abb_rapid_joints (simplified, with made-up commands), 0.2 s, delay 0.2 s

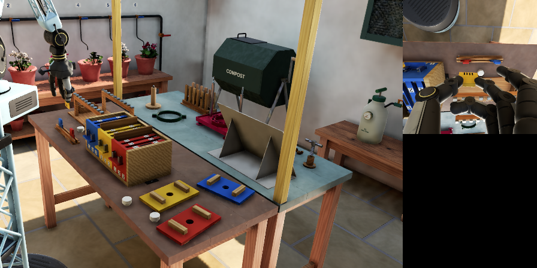R joints -23 32 -21 130 38 17 -82, 580 39 231, 12 0 -99, 62 78 7, 23, tips 0 -26 176, 30 67 178, 0 20 179, -30 -23 134. Torso joints 616. Base. Camera -967 -970 832, 90 20 -40, 25 -97 7
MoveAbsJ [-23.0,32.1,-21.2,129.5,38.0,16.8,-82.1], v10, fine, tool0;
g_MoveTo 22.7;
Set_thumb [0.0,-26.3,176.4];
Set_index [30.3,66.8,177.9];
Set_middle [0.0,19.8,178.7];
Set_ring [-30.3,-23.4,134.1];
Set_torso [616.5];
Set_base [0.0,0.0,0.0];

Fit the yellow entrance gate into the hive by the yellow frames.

MoveAbsJ [-9.2,28.4,-16.5,136.7,40.8,12.2,-96.3], v300, fine, tool0;
g_MoveTo 8.0;
Set_thumb [0.0,-16.5,173.6];
Set_index [30.3,67.0,178.5];
Set_middle [0.0,6.3,173.6];
Set_ring [-30.3,-23.3,134.1];
